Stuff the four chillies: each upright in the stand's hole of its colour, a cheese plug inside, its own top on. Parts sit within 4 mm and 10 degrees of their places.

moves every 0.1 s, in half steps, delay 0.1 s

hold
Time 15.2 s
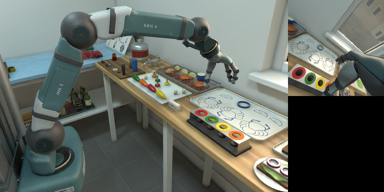C527 R567590445500600499595500532096t515488623i524605624m506606625e457530406

hold
Ri501500500
Ri502500500m501500500
Rm502500500
Rm502500500
hold
Ri501500500
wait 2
B500500502
B500500506
B500500512
B499500519
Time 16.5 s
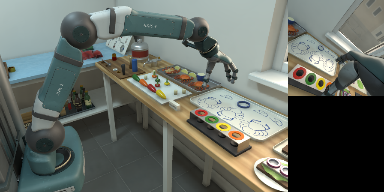C527 R567590447500600499594500533096t515488623i524605624m506606625e457530406

B499500526
B498500532
R500500502 B499500538
B498500543
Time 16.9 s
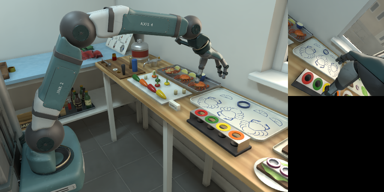C527 R561590459500600499592500540096t515488623i524605624m506606625e455530409

B498500549
B498500554
R498498500 B498500560
R500500502 B498500565
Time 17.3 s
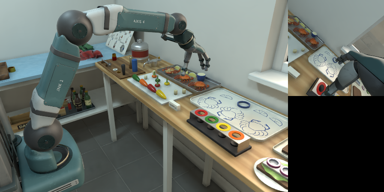C527 R549590480500600499585500553096t515488623i524605624m506606625e451530416

B497500569
B497500573
B497500576
R498500500 B497500579
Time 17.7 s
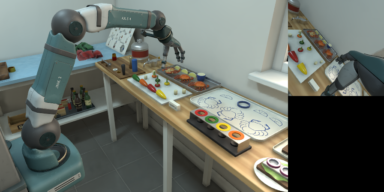C527 R523590510501600499571500571096t515488623i524605624m506606625e442530426

B497500582
B497500585
B497500587
B496500589
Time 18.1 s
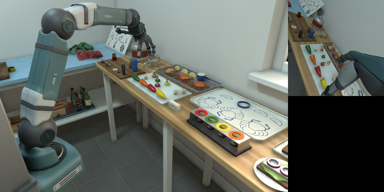C527 R494590531501600500554500584096t515488623i524605624m506606625e434530431

B496500590
B496500591
B497500591
B496500591
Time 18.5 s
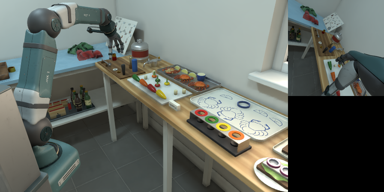C527 R448590550501600500528500596096t515488623i524605624m506606625e418530437

B496500590
B496500589
R498498500 B497500587
B497500585
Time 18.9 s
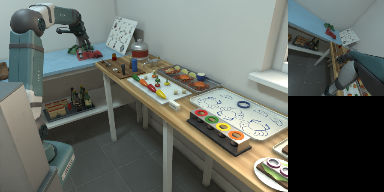C527 R410590555501600500506500600096t515488623i524605624m506606625e407530438

B497500583
R500500500 B497500579
B497500576
B497500572
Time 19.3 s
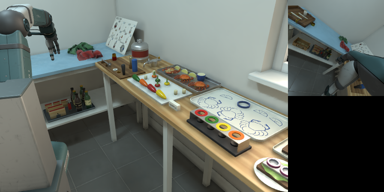C527 R371590551501600500483500599096t515488623i524605624m506606625e395530436

B497500568
B497500563
B497500559
R500500500 B498500553
